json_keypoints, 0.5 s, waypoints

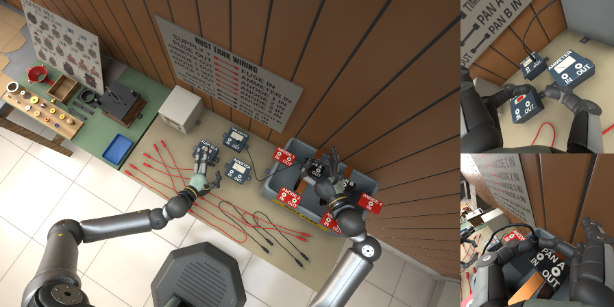R 745 -113 1059, 60 74 -30, 76 -65 -8, 5, tips 0 -14 128, 23 78 145, 0 9 131, -23 78 145. L 588 183 882, 89 -13 -44, -39 -72 -58, 22, tips 0 20 129, 23 -103 129, 0 -19 130, -23 -103 129. Base. Camera 412 7 1969, 23 14 -96, 51 -86 -1
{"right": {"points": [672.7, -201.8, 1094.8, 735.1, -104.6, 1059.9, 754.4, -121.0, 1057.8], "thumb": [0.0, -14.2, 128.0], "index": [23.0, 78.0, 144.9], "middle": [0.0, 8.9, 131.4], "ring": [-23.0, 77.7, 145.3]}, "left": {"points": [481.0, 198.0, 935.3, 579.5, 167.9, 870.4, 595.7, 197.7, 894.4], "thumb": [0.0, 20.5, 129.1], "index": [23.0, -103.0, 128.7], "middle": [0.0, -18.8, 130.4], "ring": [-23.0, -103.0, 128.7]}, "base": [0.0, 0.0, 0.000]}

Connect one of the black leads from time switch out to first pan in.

{"right": {"points": [672.8, -201.7, 1085.6, 737.3, -106.3, 1050.3, 752.7, -119.5, 1048.7], "thumb": [0.0, -5.8, 123.4], "index": [23.0, 77.1, 145.0], "middle": [0.0, -5.1, 121.4], "ring": [-23.0, 77.6, 145.4]}, "left": {"points": [481.1, 197.9, 935.3, 579.7, 167.8, 870.5, 595.8, 197.6, 894.5], "thumb": [0.0, 20.3, 129.1], "index": [23.0, -103.2, 128.4], "middle": [0.0, -18.9, 130.3], "ring": [-23.0, -103.2, 128.4]}, "base": [0.1, 0.0, 0.000]}
